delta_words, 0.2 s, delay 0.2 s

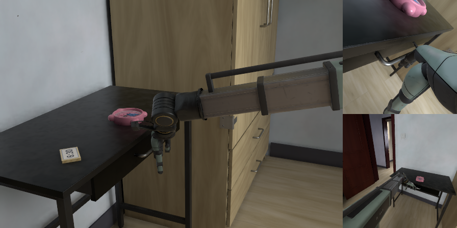R -48 507 1020, 0 100 0, -9 0 100, 96, tips 15 -12 123, 23 97 127, 6 106 126, -10 40 66. Camera 521, -1 33 94, 100 2 0

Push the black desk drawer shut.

R left 6 away 2 tipaway 0 close 1t500500500i502507497m500499500r500500500
